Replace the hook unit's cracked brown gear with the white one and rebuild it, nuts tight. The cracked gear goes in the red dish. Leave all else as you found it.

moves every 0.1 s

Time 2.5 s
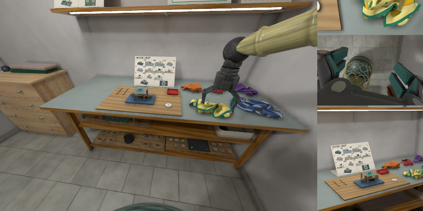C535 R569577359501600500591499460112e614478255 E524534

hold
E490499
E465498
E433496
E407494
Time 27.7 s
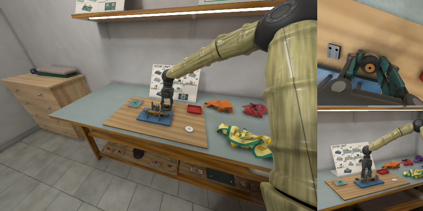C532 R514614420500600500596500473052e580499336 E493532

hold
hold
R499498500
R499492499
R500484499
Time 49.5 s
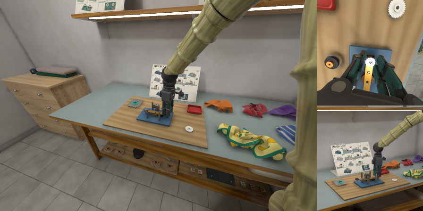C532 R513602388500600500447500415032e547469300 E493532

hold
hold
hold
hold
hold
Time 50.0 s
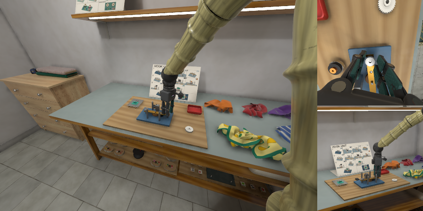C532 R513602388500600500439500421032e545469299 E493532

R501500500500475499487e522502507
R500500500500451499500
R502500500500443500500e554509517
R501500499500442501500
R501500499500442501500e555517519
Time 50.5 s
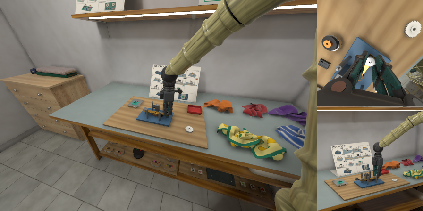C532 R513602388501600501515501401023e566473306 E493532

R501500499499442500494
R501500499499442500500e550523520
R501500498499441501500
R501500498499442501500e546528519
R501500498500442501500
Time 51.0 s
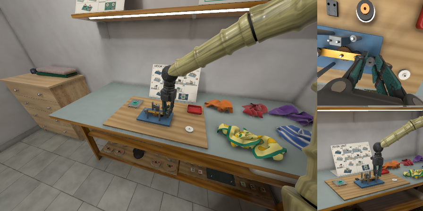C533 R513602388500600501596500470023e591485316 E493532

R502500498500442501500e538530518
R502500498499441500500
R502500497499443500500e530531516
R502500497499444500500
R502500497499444501500e524528513
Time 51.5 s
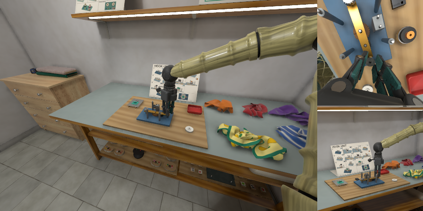C533 R513601388500600501570500572023e608500325 E493532

R502500497499445500500e521527513
R502500497500446500500
R502500497500446500500e515524511
R502500497500447499500
R502500497499447499500e511521509
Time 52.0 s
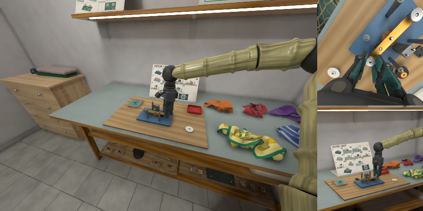C533 R513601388499600501474499596023e617514331 E493532

R502500497499447500500
R502500497500447500500e510521508
R503500497500447499500
R503500497500447499500e507518507
R503500496499447499500
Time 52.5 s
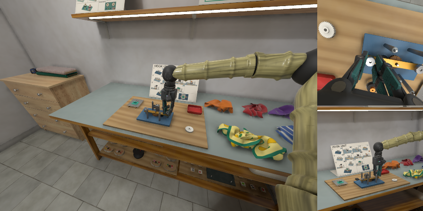C533 R513601388499600501404499528023e622525336 E493532

R503500496499448499500e506517506
R503501497499449499500e506517506
R503501497499465499500
R503501497499488499510
R503501497499514499509
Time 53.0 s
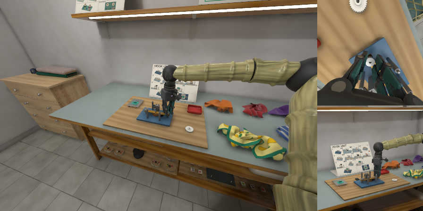C533 R513601388498600501409499459023e624531338 E493532

R503501497498538499500e497489496
R499499498499550499500
R499499500499553499500e493483495
R500499500499554499500
R501500500499554499500e492482493
